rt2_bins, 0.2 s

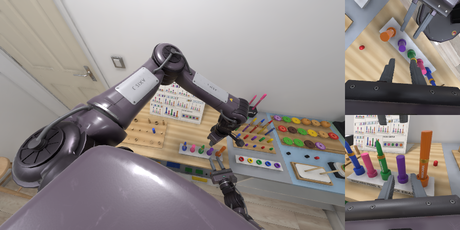R 421 -54 65, 71 67 -22, 68 -73 0, 34. L 462 -5 171, -1 0 -100, -92 40 1, 32. Base. Head 34 53. Camera 118 39 770, 50 34 -80, 55 -83 0

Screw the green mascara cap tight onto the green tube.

0 120 147 127 128 128 128 177 117 164 126 128 128 156 182 128 128 128 128 128
